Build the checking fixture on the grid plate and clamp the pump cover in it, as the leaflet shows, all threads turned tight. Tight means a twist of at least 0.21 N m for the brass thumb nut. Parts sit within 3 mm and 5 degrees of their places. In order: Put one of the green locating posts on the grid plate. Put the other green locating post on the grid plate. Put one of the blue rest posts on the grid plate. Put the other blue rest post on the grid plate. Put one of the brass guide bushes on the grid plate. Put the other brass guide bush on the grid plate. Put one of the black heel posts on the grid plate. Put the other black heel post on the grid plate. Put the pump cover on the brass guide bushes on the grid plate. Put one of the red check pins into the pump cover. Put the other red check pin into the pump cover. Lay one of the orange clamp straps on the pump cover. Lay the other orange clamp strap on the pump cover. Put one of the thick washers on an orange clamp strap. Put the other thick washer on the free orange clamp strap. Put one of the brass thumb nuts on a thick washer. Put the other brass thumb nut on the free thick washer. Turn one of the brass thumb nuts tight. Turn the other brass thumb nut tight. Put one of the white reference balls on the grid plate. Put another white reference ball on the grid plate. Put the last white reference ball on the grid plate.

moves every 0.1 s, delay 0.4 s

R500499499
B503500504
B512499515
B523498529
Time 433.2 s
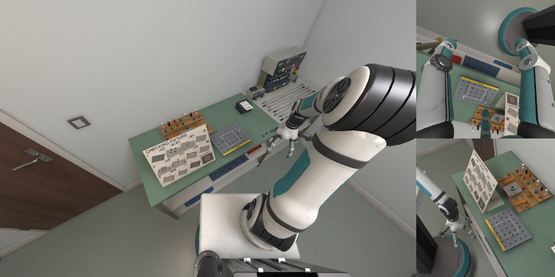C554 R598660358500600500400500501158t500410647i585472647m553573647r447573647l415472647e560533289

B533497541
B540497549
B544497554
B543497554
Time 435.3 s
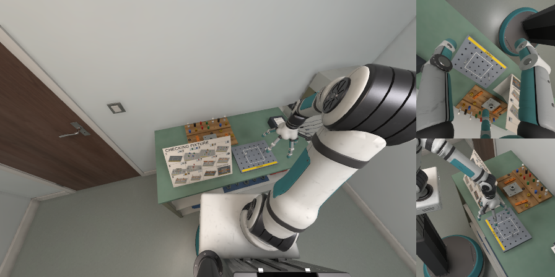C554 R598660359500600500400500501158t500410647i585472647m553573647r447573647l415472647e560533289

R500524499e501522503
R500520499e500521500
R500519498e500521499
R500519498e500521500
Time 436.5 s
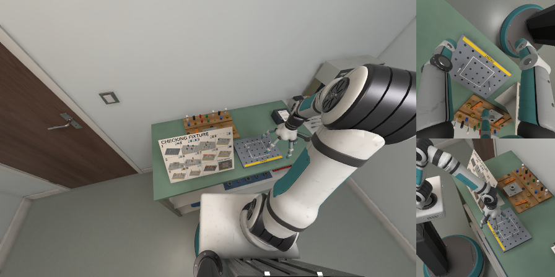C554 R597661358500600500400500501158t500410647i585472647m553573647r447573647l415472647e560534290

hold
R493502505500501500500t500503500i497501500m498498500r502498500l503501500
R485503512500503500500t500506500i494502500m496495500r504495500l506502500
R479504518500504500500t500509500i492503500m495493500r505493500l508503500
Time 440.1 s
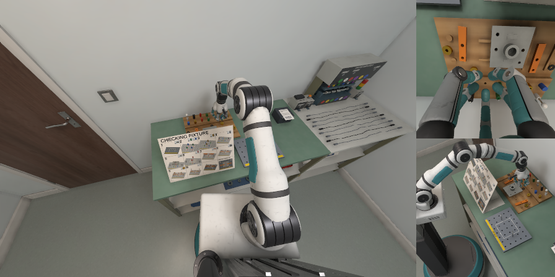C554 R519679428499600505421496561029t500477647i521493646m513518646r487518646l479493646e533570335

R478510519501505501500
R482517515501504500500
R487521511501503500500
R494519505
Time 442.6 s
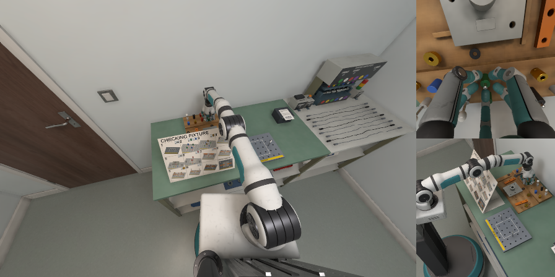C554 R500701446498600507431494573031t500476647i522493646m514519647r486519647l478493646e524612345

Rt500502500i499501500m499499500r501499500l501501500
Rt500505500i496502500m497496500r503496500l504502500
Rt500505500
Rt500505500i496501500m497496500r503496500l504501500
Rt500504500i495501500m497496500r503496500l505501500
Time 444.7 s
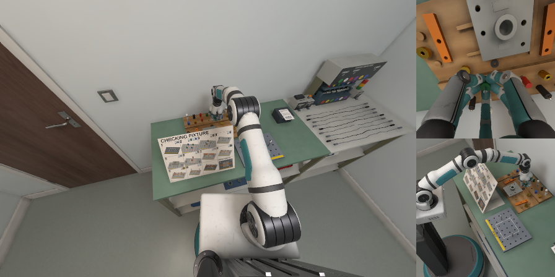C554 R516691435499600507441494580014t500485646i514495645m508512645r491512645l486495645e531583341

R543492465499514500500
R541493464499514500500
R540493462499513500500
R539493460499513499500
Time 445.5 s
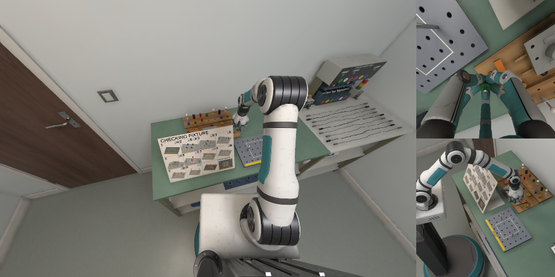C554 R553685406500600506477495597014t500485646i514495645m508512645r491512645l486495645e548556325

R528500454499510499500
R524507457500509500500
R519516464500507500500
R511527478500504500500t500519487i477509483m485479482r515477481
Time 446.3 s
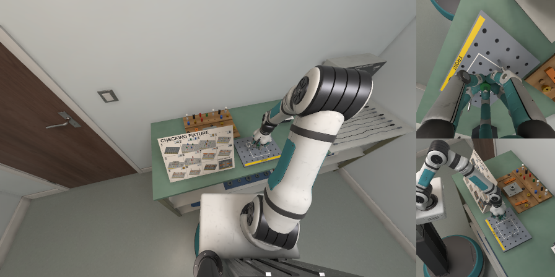C554 R578686370502600504509495600014t500485646i514495645m508512645r491512645l486495645e559543308

Ri474509481l528508479
hold
hold
hold
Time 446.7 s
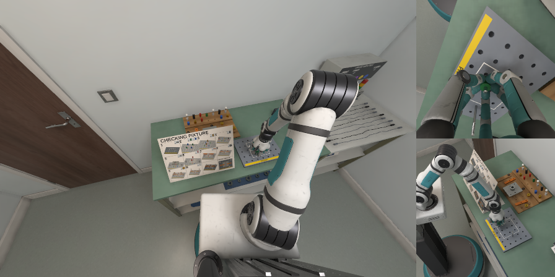C554 R579699367503600503511496599014t500485645i514495645m508512645r491512645l486495645e562549315

hold
hold
R500500500
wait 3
R500500499
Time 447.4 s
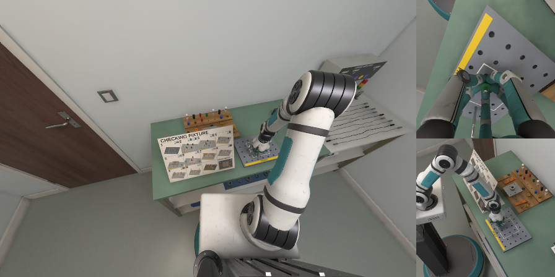C554 R579699367503600504511496599013t500485645i514495645m508512645r491512645l486495645e562549315

R501502500
R501504500
R501504500
R500504499
R500504499
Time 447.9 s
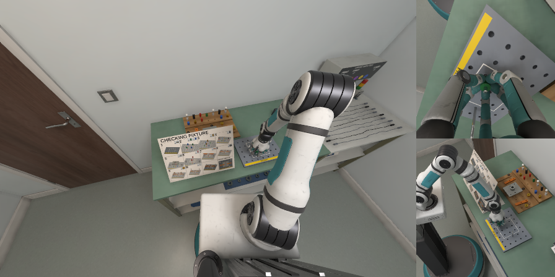C554 R579700368503600504511496599013t500485645i514495645m508512645r491512645l486495645e562549316

R500504499
R500505499
hold
hold
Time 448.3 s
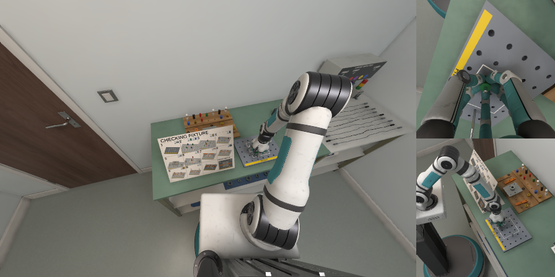C554 R579702368503600504511496599013t500485645i514495645m508512645r491512645l486495645e562551317

R500499499t500520486i475509482m485478481r515476479l526509480
Rt500510494i487505492m492488492r508487491l514504492
Rt500499500i499500500m500499500r500499500l501500500
Ri501500500m500501500r500501500l499500500
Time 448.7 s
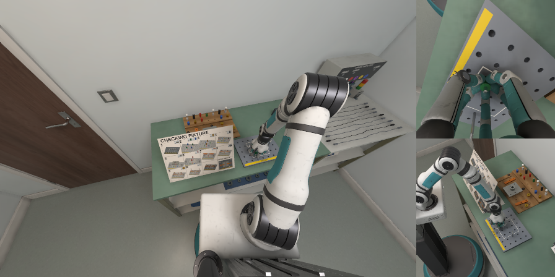C554 R579704368503600504511496599013t500485645i514495645m508512645r491512645l486495645e563552319

Rm500501500
Rt500500499i500500499m500500499r500500499l500500499
Rt500499499i501500499m501501499r499501499l499500499
Rt500498499i502499499m502502499r499502499l498499499
Rt500498500i503499500r499502500
Ri501500500m501501500r499501500
Rt500498501i502500501m501502501r499501501l499500501
Rt500498501i502500501m501502501r499502501l498500501
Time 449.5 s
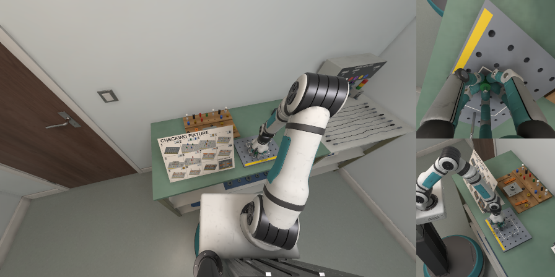C554 R579704368503600504511496599019t500482645i516494645m510514645r490514645l483494645e562552319

Rt500498501m501502501r499502501l498500501
R501493499i502499501l498499501
R501484499m501501501r499501501
R500471499
R499460499i501500501
R495459509501500500500
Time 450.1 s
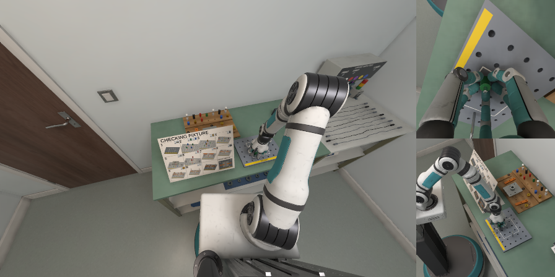C554 R579704368503600504511496599026t500479646i519494645m512517646r488517646l480494645e562552319

R489468522501500501500t500499500
R482479535501500501500
R478487543502500501500
R475493545502499501500
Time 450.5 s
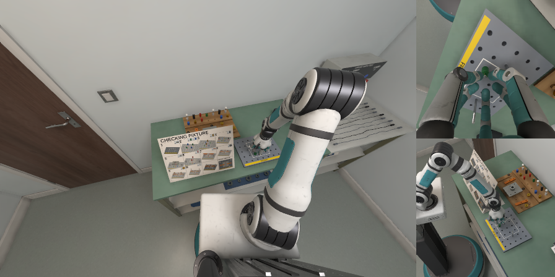C554 R579690368503600504511495599027t500479646i521493646m513518646r487518647l479493646e560545311

R474497544502499501500
R473499544503500501500
R471501543504500501500
R469503541504499502500
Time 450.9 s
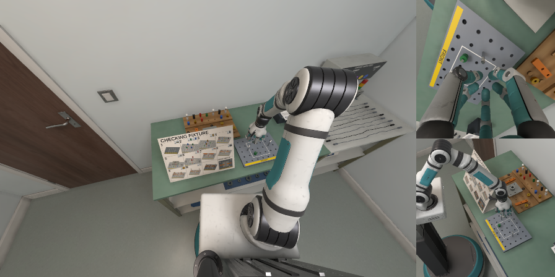C554 R572682382502600506511494599028t500478646i521493647m513518647r487518647l479493646e556544311

R468504540504499502500
R466504538504499502500
R463504536505499502500
R461504534505500502500
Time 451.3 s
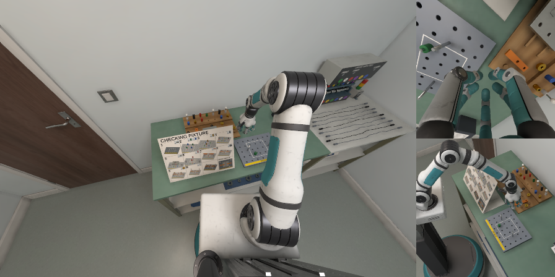C554 R558682404501599510510490599028t500478646i521493647m513518647r487518647l479493646e551551320

R460504532505500502500
R459504531505499502500
R459504530505499502500
R459504529505499502500
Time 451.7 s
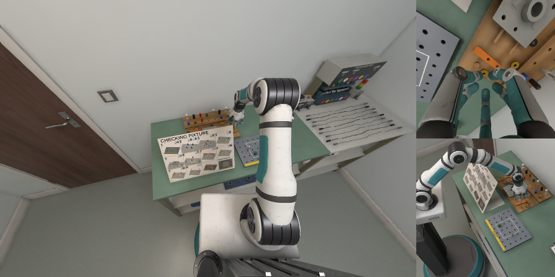C554 R543684421498599516509485598028t500478646i521493647m513518647r487518647l479493646e545560329

R458503530504499502500
R459503531504500502500
R460503532504500501500
R464504529503499501500
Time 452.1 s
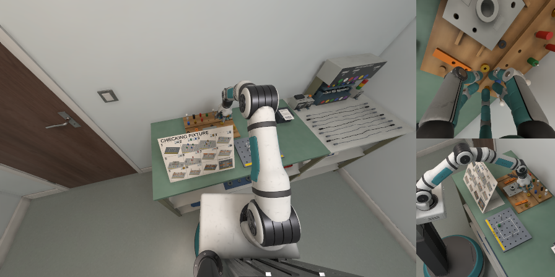C554 R524686436496597522509479597028t500478646i521493647m513518647r487518647l479493646e537570335

R469505525502499501500
R476506521502500501500
R484508515502500501500
R491508508
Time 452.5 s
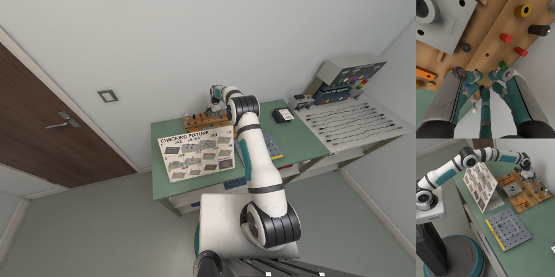C554 R506688450494596526509474596028t500478646i521493647m513518647r487518647l479493646e529584341

hold
hold
R501498499
hold
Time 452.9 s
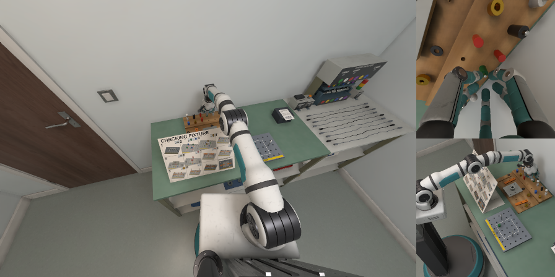C554 R497692458493596528509473596028t500478646i521493647m513518647r487518647l479493646e524603345

hold
hold
hold
R502498498
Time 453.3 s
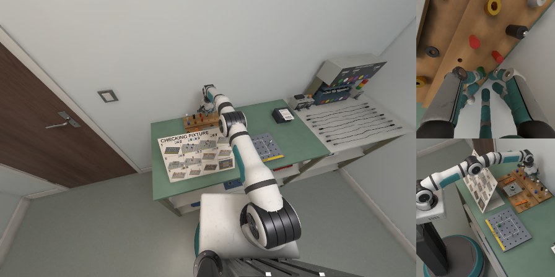C554 R496693459493596528509472596028t500478646i521493647m513518647r487518647l479493646e524606345

hold
hold
R502510498
R503521499
R503522499
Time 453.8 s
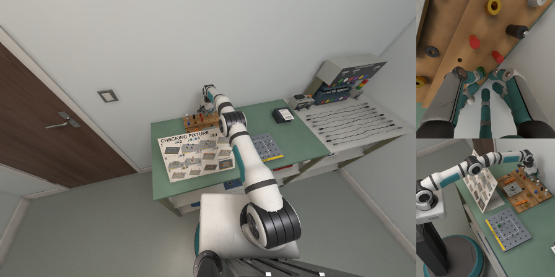C554 R496693459493596528509472596028t500478646i521493647m513518647r487518647l479493646e524606345

R502514499501500500500
R501506498
hold
R501499498
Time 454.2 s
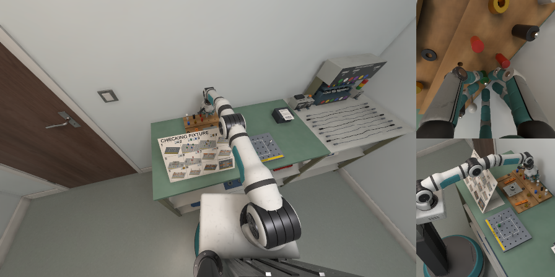C554 R496699459493596528509472596028t500478646i521493647m513518647r487518647l479493646e524610345

hold
Rt500501500i498500500m499499500r501498500l501500500
Rt500504500i495501500m497496500r503495500l504501500
hold
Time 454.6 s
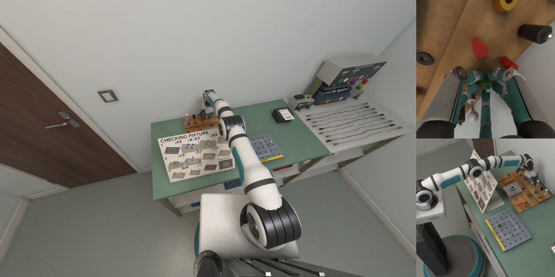C554 R496702459493595529509472595028t500478646i521493647m513518647r487518647l479493646e524612346

Rt500504501i495502500m497496500r503496500l504502501
Rt500501500i498501499m499498499r502498499l501501500
Rt500506497i489504494m494491494r507491494l509503495
Rt500513492i481506488m488484488r512483487l518506488
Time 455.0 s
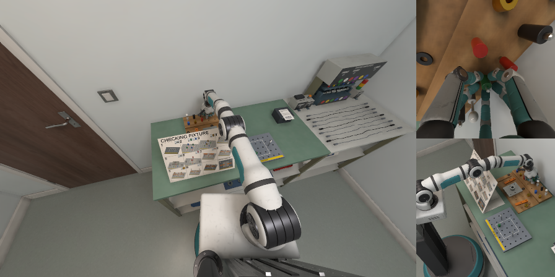C554 R497702459493595529509472596023t500480646i519494647m511516647r489515647l481493646e524612345

Rt500514491i479507486m488483487r513482486l519506487
R501497498t500515490i478507485m487483486r514482485l520507486
R501488499t500515490i478508484m487483486r514482485l521507486
R502479498
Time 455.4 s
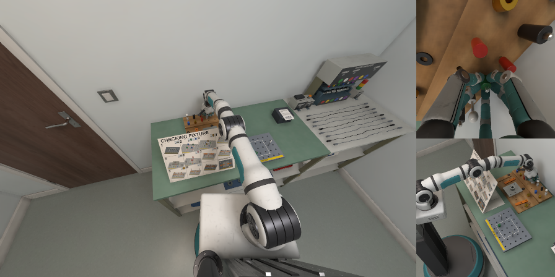C554 R497702459493595529509472596018t500482646i516495646m510513646r491513647l484495646e524612345

R505471496500501500500t500515491i478507485
R510469492499502500500
R520477485499503500500t500516490i476507483m487481485r515480483l522508484
R530489478499504500500t500519488i473508480m485479482r517478480l525509481
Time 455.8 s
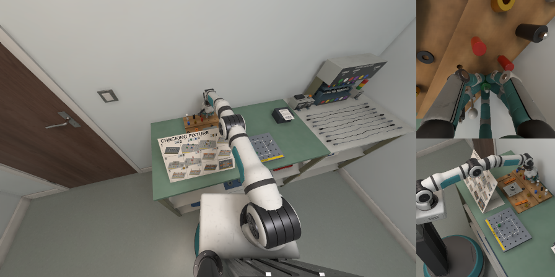C554 R497699459493595529509472596014t500484645i514495645m508512645r491511645l485495645e524611345

R538496474499505501500t500521486i470509477m483476479r519475477l528510478
R542499471498506501500t500522485i469510475m482475477r520474475l529510477
R545501469498507500500t500519488i472508479m484479481r517477479l526509481
R544502469498508500500t500521486i471509477m483477479r518476477l527509479
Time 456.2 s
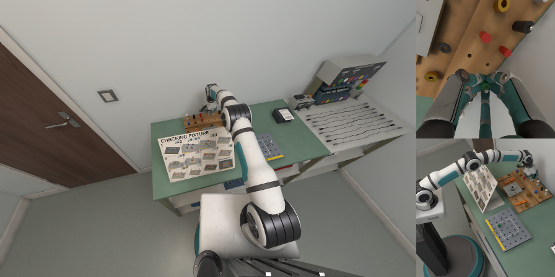C554 R503689455494596528512472595014t500484645i514495645m508512645r491511645l485495645e526596344

R544502469498508500500t500519488i472508479m484479482r517478480l526509481
R545502469498508500500t500517490i475507483m486481485r516480483l523508484
R545502469498509500500t500516490i476507483m487482486r515481484l522508485
R544503469498509500500t500519488i473508480m485480483r517478481l525508482
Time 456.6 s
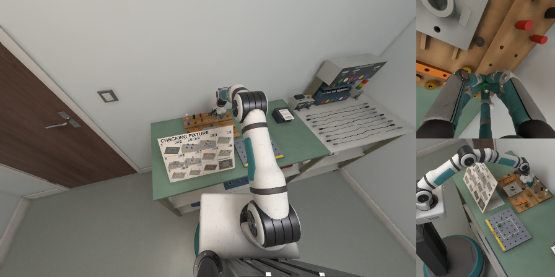C554 R518689444496596527520474594013t500484645i514495645m508511645r491511645l486495645e533578339

R544503469498509500500t500521486i470509477m483477479r518476477l528509479
R544502470498509499500t500522485i469509475m482476478r519475476l529510477
R544502470499508499500
R544503469499508500500
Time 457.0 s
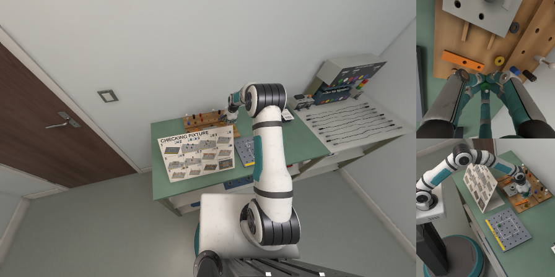C554 R540691429499597525534477591014t500484645i514495645m509511645r491511645l485495645e541568334

R545502469498508500500
R545502469498508500500
R544503469499508499500
R543503470499508499500
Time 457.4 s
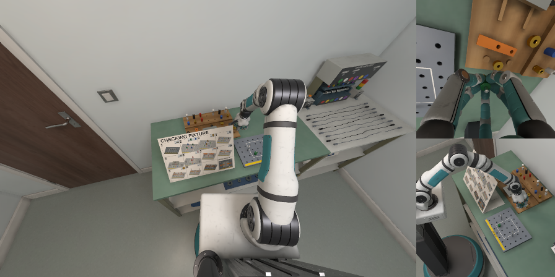C554 R556693417502597523544478587013t500484645i514495645m508511645r491511645l486495645e549561329

R541504471499507500500
R538506473499506500500
R529508480500504499500
R518510487500503499500
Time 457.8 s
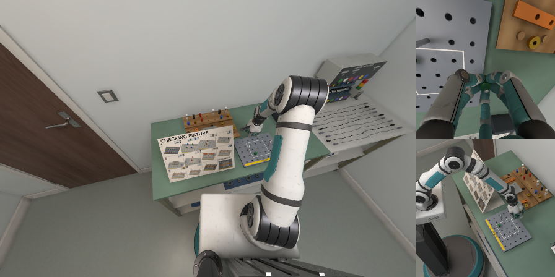C554 R578694402505598521555480581013t500484645i514495645m508511645r491511645l486495645e558557324

R508507494
hold
R500500499
hold
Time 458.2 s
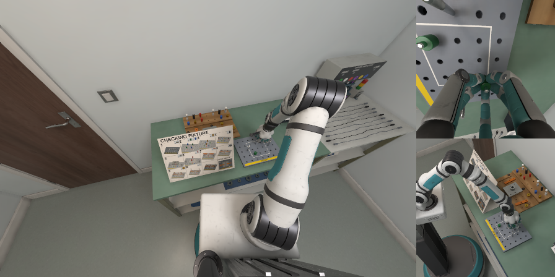C554 R592698393507598520561480577013t500484645i514495645m508511645r491511645l486495645e566556321

hold
hold
hold
R499499499
hold
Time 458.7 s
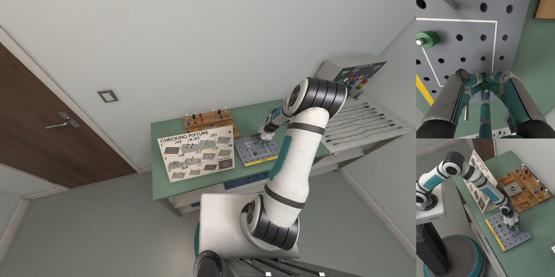C554 R594700392507598520562480576013t500484645i514495645m508511645r491511645l486495645e567557322

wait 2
R500500500499500500500
R501502500497500501500
R501503500497500501500
R501503500
R500504500
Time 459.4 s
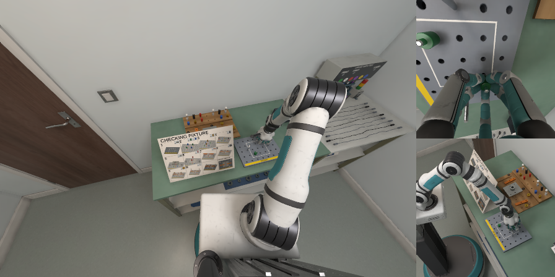C554 R593700392507598519562480576013t500484645i514495645m508511645r491511645l486495645e567557322

R500504499500500500500t500522485i468508475m483477479l529509477
R499504499
R499504499
hold
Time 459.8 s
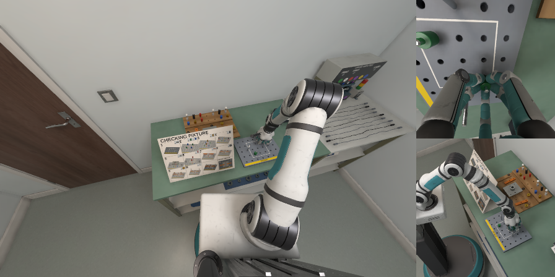C554 R594701392506598516562483577013t500484645i514495645m508511645r491511645l486495645e568559323

hold
Ri470508476m484478480r518476477l528509478
R500500499t500511494i484504490m491489492r510487491l515504491
Rt500499500i499500500m500499500r500499500l501500500
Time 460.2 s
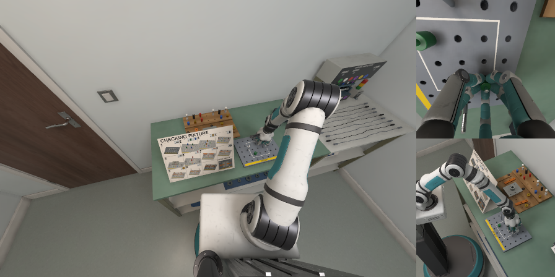C554 R593703392507598516562483577013t500484645i514495645m508511645r491511645l486495645e568560324

R499499499i501500500m500501500r500501500l499500500
hold
Rt500500499i500500499m500500499r500500499l500500499
Rt500499499i501499499m501500499r500500499l500500499
Rr500500499l500499499
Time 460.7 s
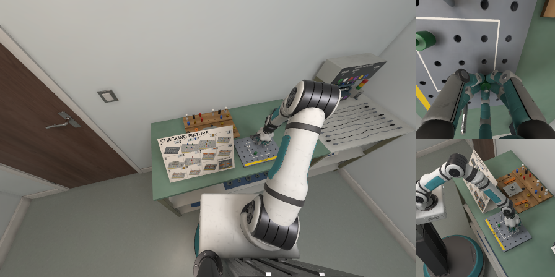C554 R594704392507598516562483577014t500484645i514495645m508512645r491511645l485495645e568560325

Rt500499500m501501500
hold
Rt500500501
R500493499t500501500
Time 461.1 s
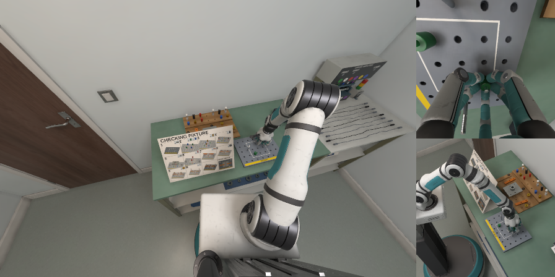C554 R593704392507599516562483577019t500482645i516494645m510513645r490513646l483494645e568560325

R500485499
R498477502
R494473505
R484477514499499500500t500498501i503500501m501502501r498503501l498500501
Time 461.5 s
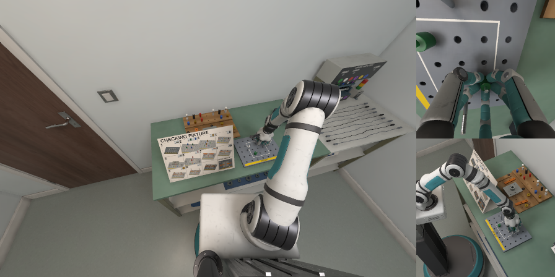C554 R593704392506599516562483577020t500481645i517494645m510514645r490513645l483494644e568560325

R472486524499498501500m502503501r498504501
R464494531499498501500t500497501i503500501l497500502
R463497533500498501500t500498501i502499501r499502501
R463499533500498501500m501501501
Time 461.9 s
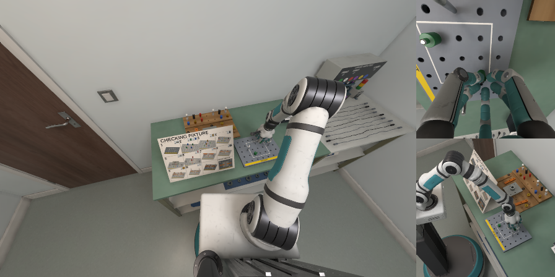C554 R592695393506598516562483577019t500482645i517494645m510514645r490513645l483494644e566556321

R462499532500497501500
R462500532499497501500l499500500
R463500532499497502500i501500500
R463500533
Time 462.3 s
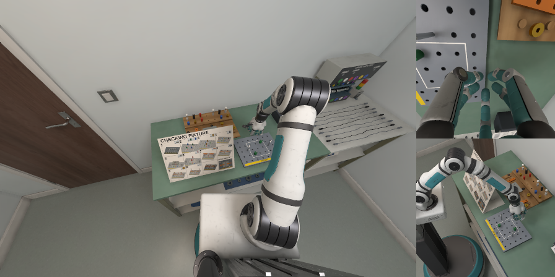C554 R580691404505599515560485578025t500479646i519494646m512517646r488517646l481494646e559558325

R463499533500498501500
R463499532500497501500
R463500532500497502500
R463500533500497502500
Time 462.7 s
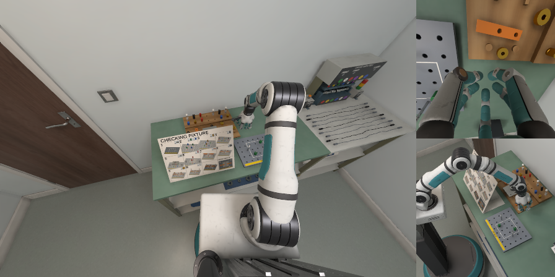C554 R562692421503599513557487581027t500478646i520493646m513517647r487517647l479493646e552566333

R463500533
R466501530500498501500
R470503527
R477506520501499501500
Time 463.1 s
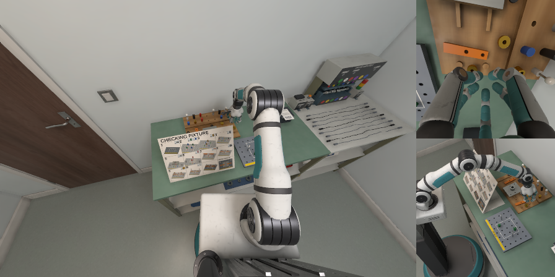C554 R545692435501599512554489583027t500478646i521493646m513517647r487517647l479493646e544578340

R486508512501499501500
R494506505
R499502501
hold
